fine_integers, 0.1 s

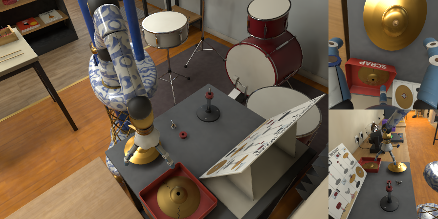R 527 29 87, 1 1 -100, -6 100 1, 142, tips 0 -96 138, 83 48 138, -83 48 138. Base. Camera 1015 -16 824, -67 16 -72, 33 94 -9
52749,2944,8730,-964,31320,84,14210,0,-9618,13765,8281,4766,13795,-8340,4792,13771,0,0,0

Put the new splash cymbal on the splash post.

47688,1573,8499,-974,31442,50,14210,0,-9640,13749,8273,4749,13778,-8324,4763,13728,-3,-1,0
